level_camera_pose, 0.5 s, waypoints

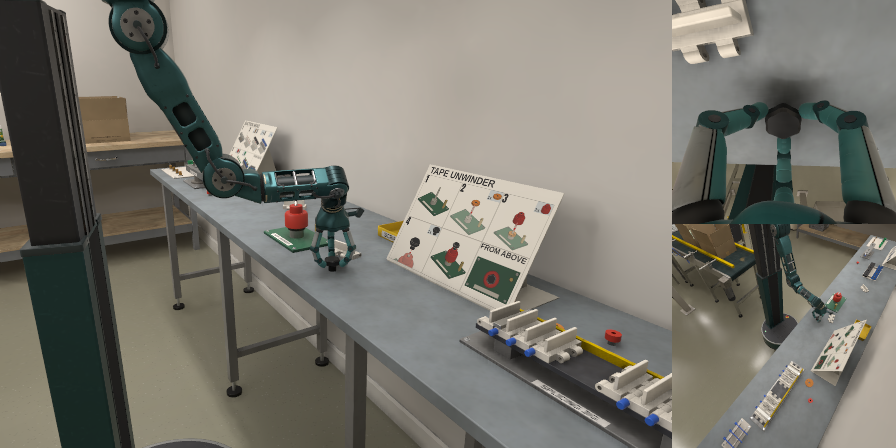R -10 486 1232, 0 100 0, 7 0 -100, 42, tips 0 -30 153, 25 15 152, -25 15 153. Base. Camera 517, 0 30 95, 100 0 0
R498621558500600500507500400042t500500500i500500500m500500500 B500500500

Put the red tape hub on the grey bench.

R497605558500600500507500400053t500495500i505502500m496503500
